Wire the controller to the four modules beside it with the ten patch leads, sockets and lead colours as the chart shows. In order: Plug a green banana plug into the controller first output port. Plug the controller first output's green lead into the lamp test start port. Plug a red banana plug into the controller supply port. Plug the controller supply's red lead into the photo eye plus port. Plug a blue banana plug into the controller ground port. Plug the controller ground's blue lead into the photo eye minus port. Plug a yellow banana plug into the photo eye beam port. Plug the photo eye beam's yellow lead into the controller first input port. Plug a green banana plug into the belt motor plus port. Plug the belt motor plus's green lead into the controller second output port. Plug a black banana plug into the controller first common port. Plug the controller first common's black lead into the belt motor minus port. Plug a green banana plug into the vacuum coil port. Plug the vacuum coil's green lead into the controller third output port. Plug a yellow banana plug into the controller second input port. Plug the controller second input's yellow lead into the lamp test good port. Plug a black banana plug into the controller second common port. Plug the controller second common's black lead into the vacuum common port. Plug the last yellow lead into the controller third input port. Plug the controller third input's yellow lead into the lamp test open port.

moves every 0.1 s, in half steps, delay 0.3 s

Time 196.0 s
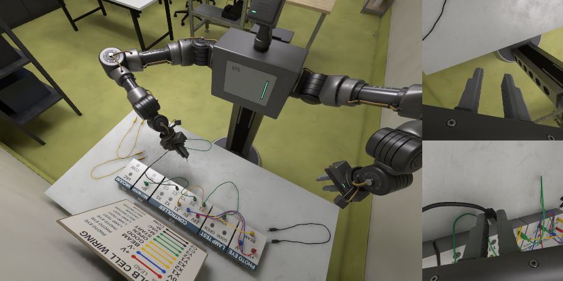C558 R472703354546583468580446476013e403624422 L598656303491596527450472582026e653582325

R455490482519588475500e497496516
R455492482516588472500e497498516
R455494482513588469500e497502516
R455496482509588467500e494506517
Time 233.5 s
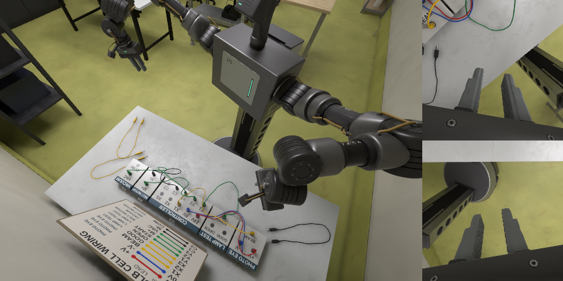C558 R418655450528596496410528533026e427582508 L542656298501596528487472595026e601582297

R500464500e500464500 L500464500e497464501
R500452500e500454500 L500452500e497452501
R500450500e501454498 L502450501e499454502
R500452500e501454498 L500452500e499454502
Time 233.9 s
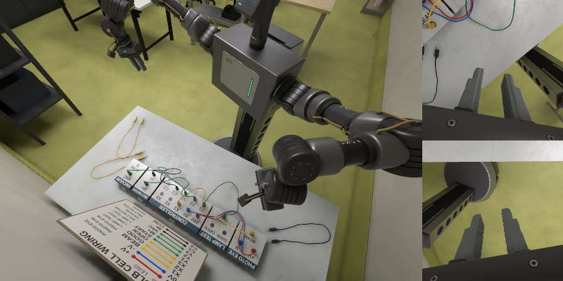C558 R418653450528596496410528533026e427578508 L542653298502596528487472595026e601578297

R500464500e497460501 L500464500e499462497
R500482500e497476501 L500482500e499478496
hold
hold
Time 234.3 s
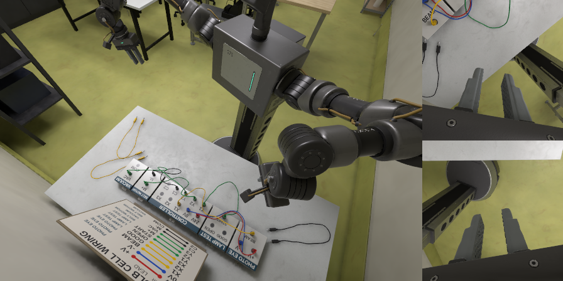C558 R418643450528596496410528533026e427569508 L542643298501596528487472595026e601569297

hold
hold
hold
B501500503
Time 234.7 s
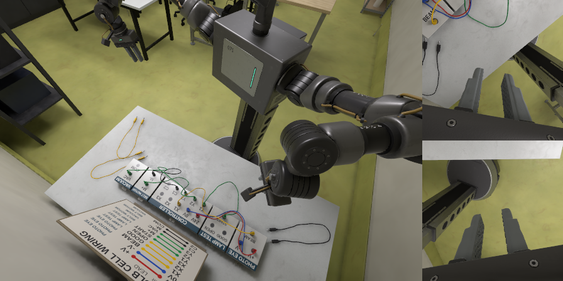C558 R417642450528596496410528533026e427568508 L542642297502596528487472595026e601568297

B505500515
B511500532
R500500494 L501502496 B517501548
B522501560
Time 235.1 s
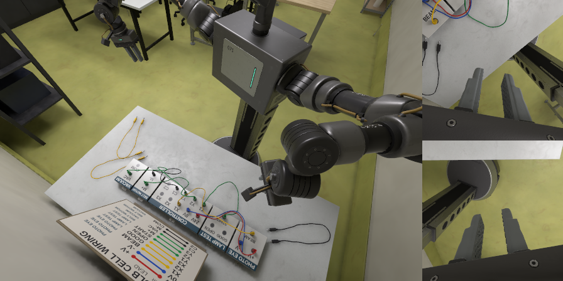C558 R417642448528596497409528531026e426568506 L544642297501596528485472595026e602568297

R501500492 B525501567
B525501568
B523501565
B519501555
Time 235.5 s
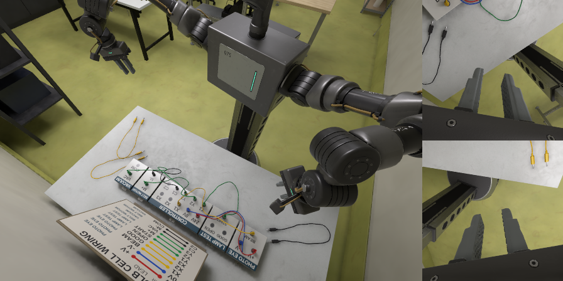C558 R411642419529596501405528516026e410568477 L561642290497596528470472591026e619568300

B514501539
B508500522
R498500506
R497500508 L496496505
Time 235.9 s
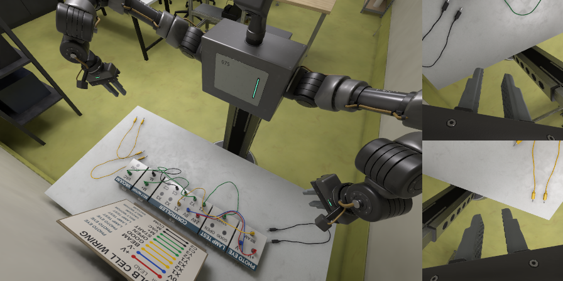C558 R410642389528596506404528501026e400568447 L579642287492596527456472585026e635568306

hold
hold
hold
hold
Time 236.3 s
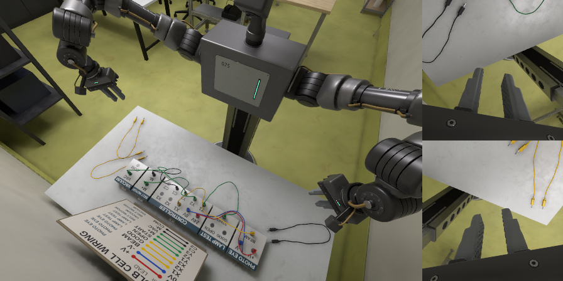C558 R410642388528596506404528500026e399568445 L580641287492596527455472585026e635568306

hold
hold
hold
R489524490504508499500
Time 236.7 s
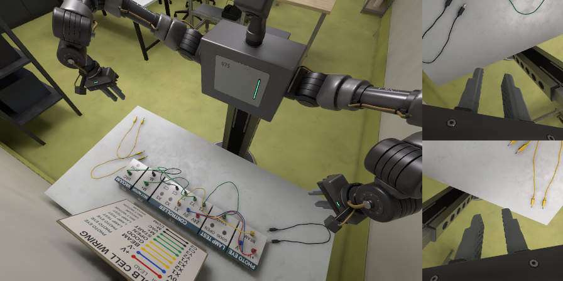C558 R410642387528596507404528500026e399568445 L580642287492596527455472585026e635568306

R479552476510516497500
R475580470512524496500
R474598472515528495500
R476612477518532496500e479554444
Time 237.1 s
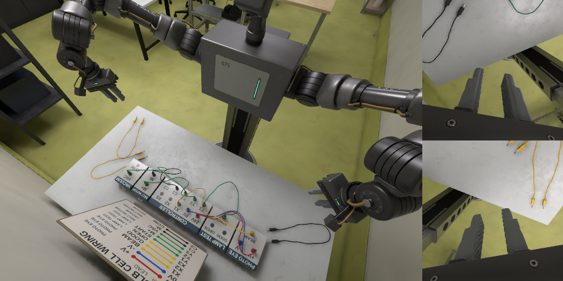C558 R408646386529595508404529506026e398570441 L580642287492596527455472585026e635568306

R479616480520536497500e483558439
R481614481524540498500e487564436
R482612479527544497500e487582430
R479610476530548498500e492588425
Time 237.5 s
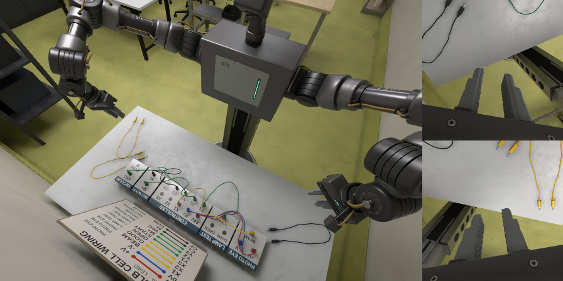C558 R404668380535593513409530530026e394581429 L580642287492596527455472585026e635568306

R476610477532550499500
R476610477534550499500
R480608478536548500500
R486606480532540501500
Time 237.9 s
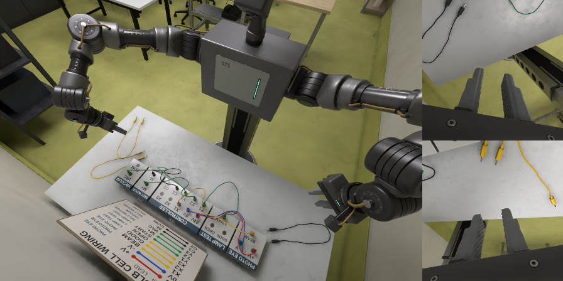C558 R399691376542588520425521563026e393598413 L580642287492596527455472585026e635568306

R493602485525532502500
R500590494518522502500
R506572500510512501500
R506542502504506501500
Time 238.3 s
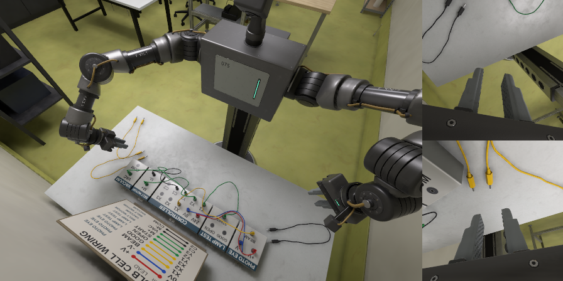C558 R396713372549583526447504585026e400620393 L580642287492596527455472585026e635568306

hold
hold
hold
hold
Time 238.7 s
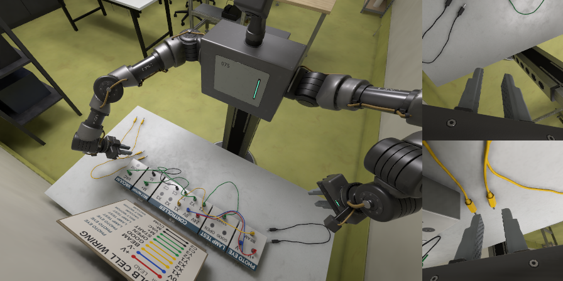C558 R397723372551582527453500588026e404630389 L580642287492596527455472585026e635568306

hold
hold
R498500499
R499500497
hold
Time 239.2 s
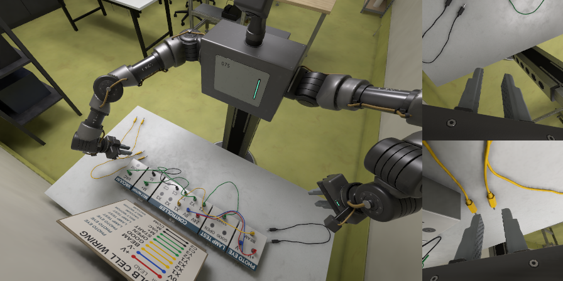C558 R397722372551582527452500588026e404630389 L580642287492596527455472585026e635568306

hold
hold
R512512508
R523522514499502502500
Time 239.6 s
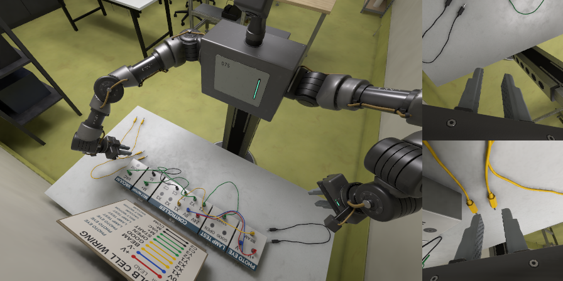C558 R397722371551582527453500588026e404630389 L580642287492596527455472585026e635568306

R529534519499504504500e469506546
R528540516497504503500e474508544
R525540513
R518534509
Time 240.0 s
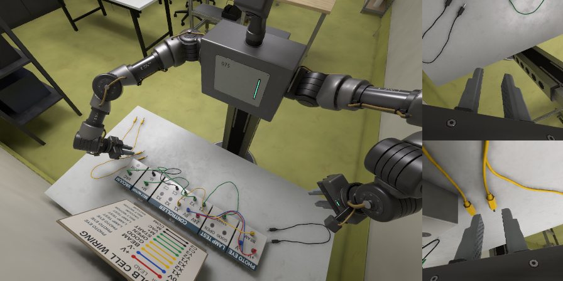C558 R401727374550583527454499589026e401631395 L580642287492596527455472585026e635568306

R511526504
R506518502
R504510501
hold
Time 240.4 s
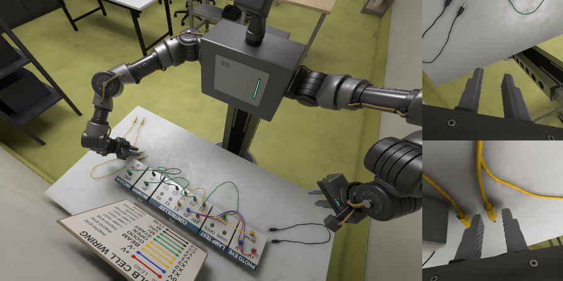C558 R405734376550583525454500589026e399634398 L580642287492596527455472585026e635568306

hold
R500500500500500500474
hold
hold
hold
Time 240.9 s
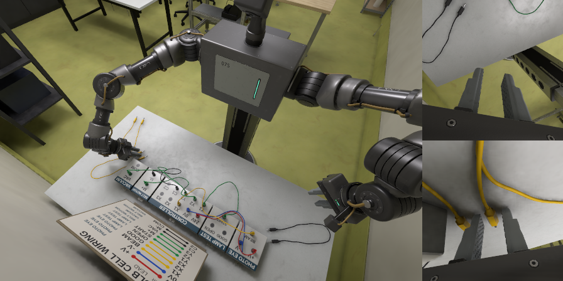C558 R405735376550583525454500589026e400635398 L580642287492596527455472585026e635568306

hold
hold
R502466501
R504428501
R507396498496498501500
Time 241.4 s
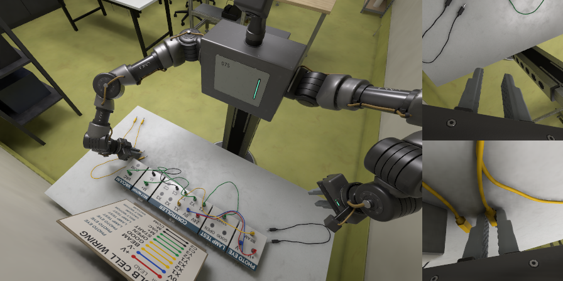C558 R405735376550583525454500589013e400635398 L580642287492596527455472585026e635568306

R515382501494494498500
R517372500491490497500
R519366500489486496500e481404546
R522364499487484495500e488400547
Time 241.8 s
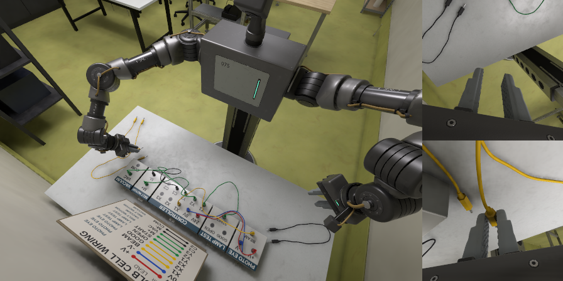C558 R406720376549584524454502589013e394622406 L580642287492596527455472585026e635568306

R524364498485484495500e499396540
R524364498482482496500e505402540
R522364497482478496500e511406536
R522366497480476495500e517412531
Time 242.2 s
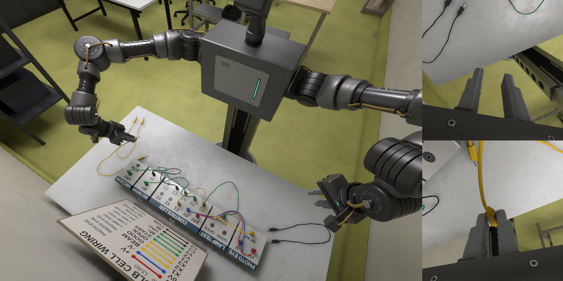C558 R410693376548585521445510583013e391602416 L580642287492596527455472585026e635568306

R521366495478476496500e525404532
R519366494476474496500e531404532
R518366496475472498500e536408530
R517366495473468499500e545406529
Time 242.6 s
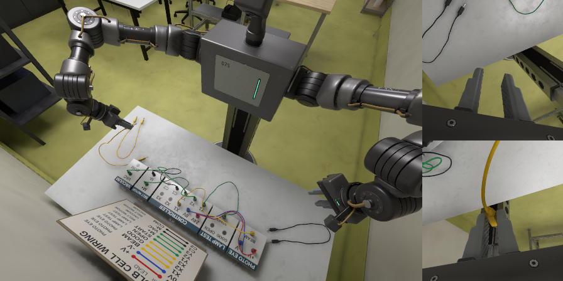C558 R415665375547587516434523572013e394583424 L580642287492596527455472585026e635568306

R515368495470464500500e549410528
R513368494466460501500e552418527
R512372496463456502500e553426525
R513380498461450503500e554432528
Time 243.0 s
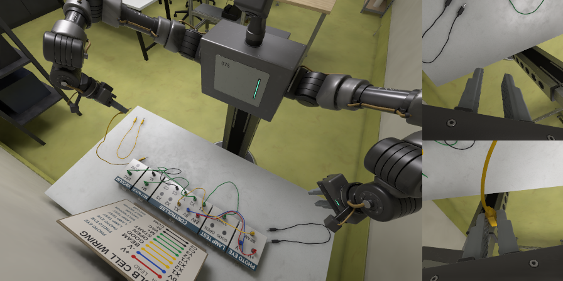C558 R418638374545589509421535550013e403564431 L580642287492596527455472585026e635568306

R517388500456444506500e551438535
R531406502452438511500e536458553
R549426505449434514500e513486566
R575458510450436516500
